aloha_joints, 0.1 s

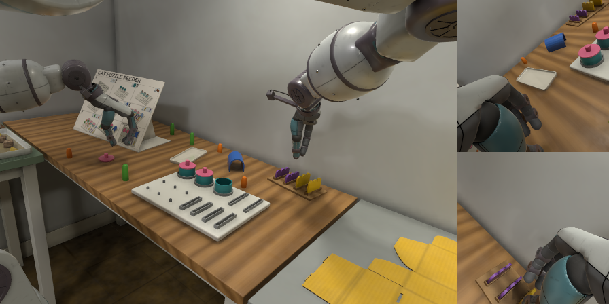R joints 93 57 -112 99 45 -40 64, 722 -321 138, 1 0 -100, 100 6 1, 18, tips 21 39 153, 34 77 155, 9 78 154. L joints 8 45 -16 123 38 -65 9, 516 248 94, 1 0 -100, -90 43 -1, 23, tips 21 -36 153, 34 -80 154, 9 -80 154. Torso joints 561. Base. Camera -222 -571 473, 83 44 -35, 49 -87 8
[0.145, 0.786, -0.286, 2.140, 0.664, -1.134, 0.163, 0.19, 0.021, -0.036, 0.153, 0.034, -0.080, 0.154, 0.009, -0.080, 0.154, 1.630, 1.003, -1.957, 1.722, 0.792, -0.697, 1.111, 0.15, 0.021, 0.039, 0.153, 0.034, 0.077, 0.155, 0.009, 0.078, 0.154, 0.561, 0.000, 0.000, 0.000]

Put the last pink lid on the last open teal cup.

[0.083, 0.859, -0.234, 2.096, 0.749, -1.043, 0.099, 0.19, 0.021, -0.036, 0.153, 0.034, -0.080, 0.154, 0.009, -0.080, 0.154, 1.631, 1.002, -1.957, 1.721, 0.793, -0.697, 1.110, 0.15, 0.021, 0.039, 0.153, 0.034, 0.077, 0.155, 0.009, 0.078, 0.154, 0.561, 0.000, 0.000, 0.000]
